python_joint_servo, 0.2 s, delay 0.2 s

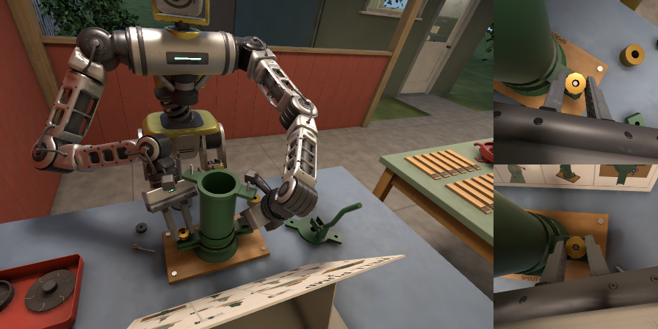R joints 31 30 -50 117 21 -83 41, 459 -90 85, 56 16 -82, 28 -96 0, 27. L joints 71 10 -79 45 100 -104 -126, 464 75 86, -55 -18 -82, -32 95 0, 27. Torso joints 400. Base. Camera 846 -137 570, -73 36 -58, 37 92 11
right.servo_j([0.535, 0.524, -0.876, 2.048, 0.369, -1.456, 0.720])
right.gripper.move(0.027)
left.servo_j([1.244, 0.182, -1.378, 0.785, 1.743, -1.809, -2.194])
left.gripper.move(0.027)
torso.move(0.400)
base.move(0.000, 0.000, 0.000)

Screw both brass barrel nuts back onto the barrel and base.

right.servo_j([0.535, 0.520, -0.873, 2.043, 0.376, -1.461, 0.722])
right.gripper.move(0.000)
left.servo_j([1.242, 0.182, -1.373, 0.786, 1.739, -1.812, -2.196])
left.gripper.move(0.000)
